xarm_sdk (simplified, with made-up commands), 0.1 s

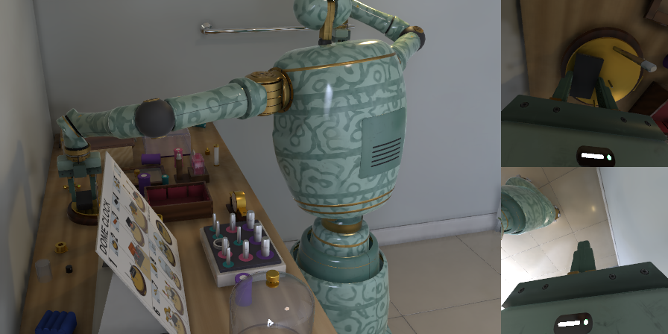R 423 -375 1032, -1 1 -100, 86 -52 -1, 0. L 380 654 796, 1 -1 -100, -37 -93 0, 42. Base. Camera -939 1105 1493, 71 -56 -42, -62 -79 1
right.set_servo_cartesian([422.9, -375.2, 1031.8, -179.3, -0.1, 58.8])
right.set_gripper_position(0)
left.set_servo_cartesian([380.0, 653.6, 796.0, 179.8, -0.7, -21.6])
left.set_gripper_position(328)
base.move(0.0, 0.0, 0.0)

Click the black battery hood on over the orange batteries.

right.set_servo_cartesian([423.6, -374.2, 1031.8, -179.3, 0.0, 58.8])
left.set_servo_cartesian([381.2, 654.1, 784.7, 179.5, -0.8, -21.6])
left.set_gripper_position(252)
base.move(-0.1, 0.0, 0.0)
